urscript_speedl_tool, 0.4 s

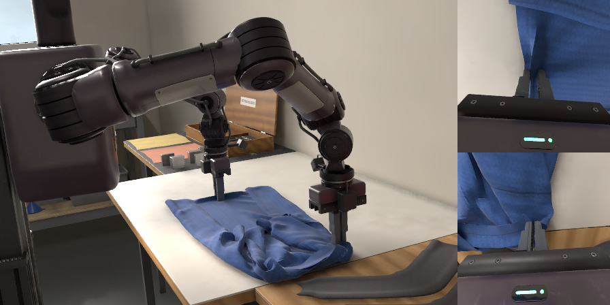R 199 444 1044, 0 100 1, 93 0 38, 3. L -63 472 1490, 0 100 0, 33 0 -94, 13. Base. Camera 1307, -2 22 97, 100 8 0

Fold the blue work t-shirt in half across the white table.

speedl(in_tool([0.000, 0.000, 0.000, 0.00, 0.00, 0.00]), a=5) # right
rq_move(255) # right
speedl(in_tool([0.000, 0.001, -0.001, 0.02, 0.00, 0.00]), a=5) # left
rq_move(236) # left
set_base([0.000, 0.000, 0.000])
